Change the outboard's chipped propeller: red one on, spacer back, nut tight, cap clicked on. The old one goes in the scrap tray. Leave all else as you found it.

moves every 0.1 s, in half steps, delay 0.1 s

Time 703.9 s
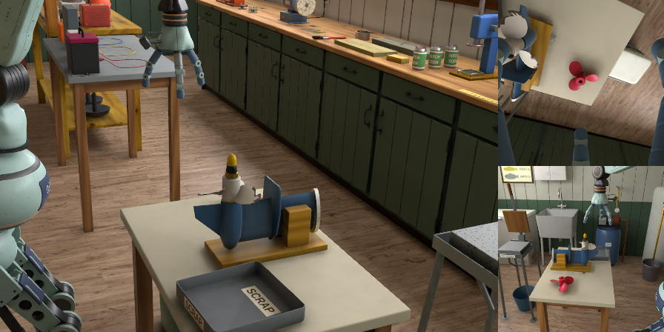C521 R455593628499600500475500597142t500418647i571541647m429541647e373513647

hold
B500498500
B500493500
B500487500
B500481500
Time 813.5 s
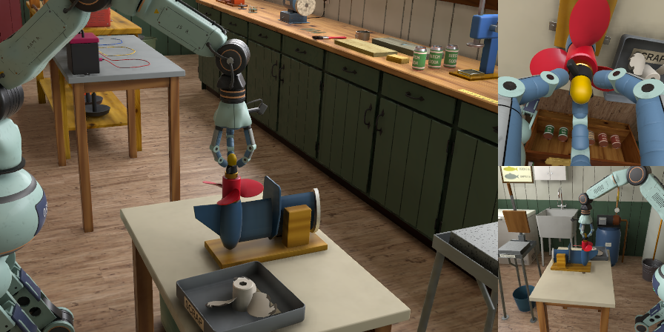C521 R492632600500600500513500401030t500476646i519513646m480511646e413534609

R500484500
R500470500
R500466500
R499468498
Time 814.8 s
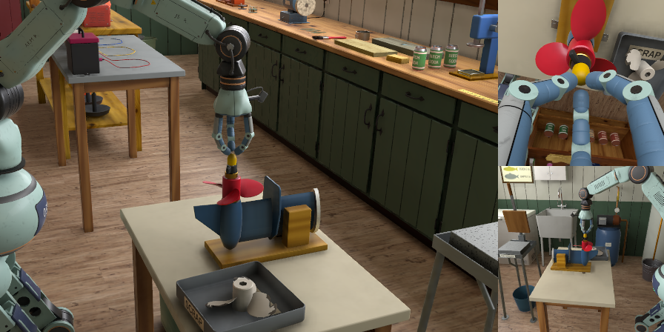C521 R492624600500600500513500401009t500487646i511506645m490506645e411532609

Rt500514494i484491491m516491490
Rt500515492i482490487m519490486
Rt500496502i504503503m496503503
Rt500497501i502501501m499501501
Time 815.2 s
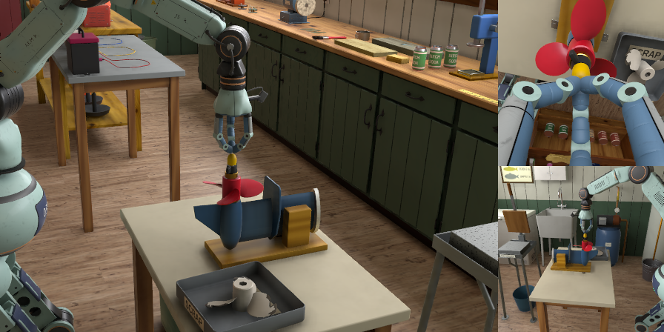C521 R492624600500600500513500401000t500492644i506503644m494503644e411532609

Rt500495502i505503503m495503503
R500506500t500502499i497498498m503498498
R500512500t500510496i489494493m511493493
R500514500t500516492i481489487m519489487
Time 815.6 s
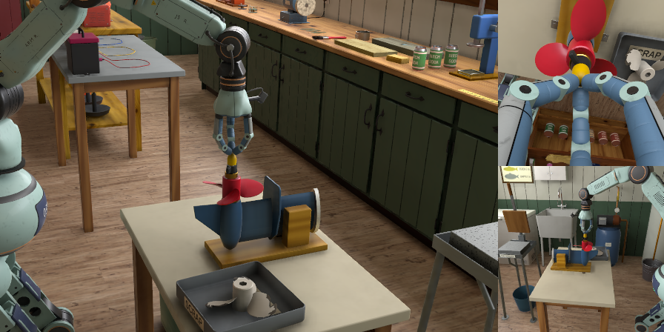C521 R492625600500600500513500401000t500491645i507503644m493503644e411532609

R500516500t500511494i485492490m515492490
R501520502t500504498i492496496m508496496
R501526502t500500499i497499500m503499499
R501532502t500501500
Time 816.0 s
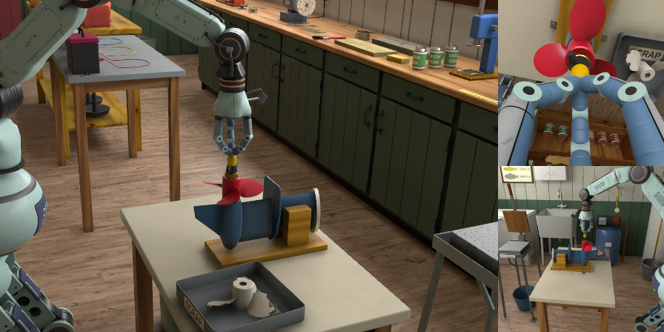C521 R492625600501600500513499401000t500492645i506503644m493502644e412532609

R501538502
Ri497500500
Rt500502499
hold
hold
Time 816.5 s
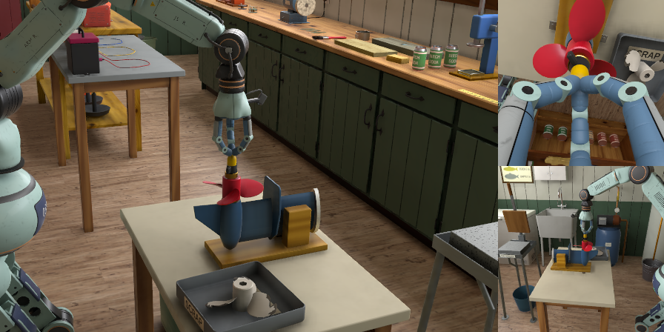C521 R492626600501600499513499401000t500491645i506503643m493502643e412532609

R499522503t500499500i500501501m501501501
R499506503t500488502i511507503m490507503
R501484502t500477502i522514504m478514504
R501458502t500473502i525515503m475515503
R498440501t500481500
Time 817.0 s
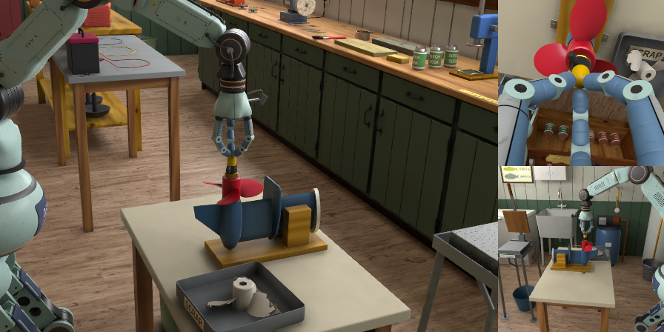C521 R493624600500600500513500401029t500476647i519511646m481511647e410531609

R498444501
R502456499
R502468499
R500484500
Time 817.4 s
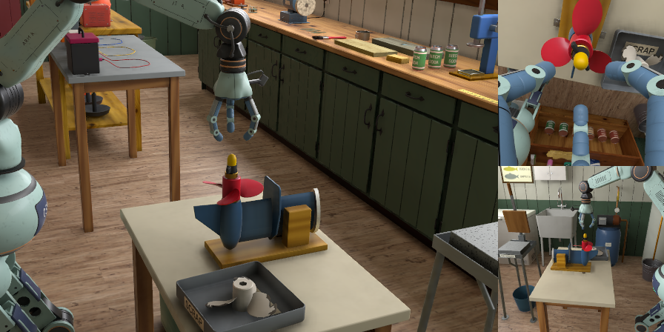C521 R492612600500600500513500401059t500462646i532519647m467518647e408529610

hold
hold
hold
hold
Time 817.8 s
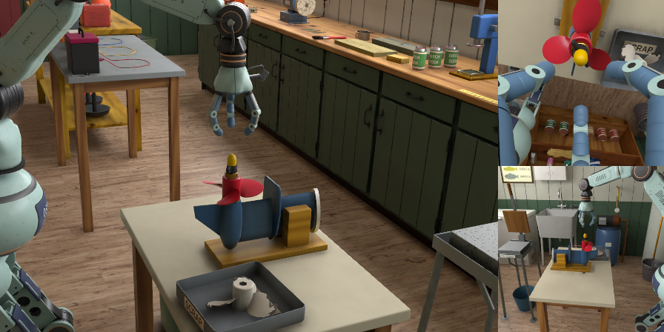C521 R492611600500600500513500401060t500462646i533519647m467519647e408529610

hold
hold
hold
hold
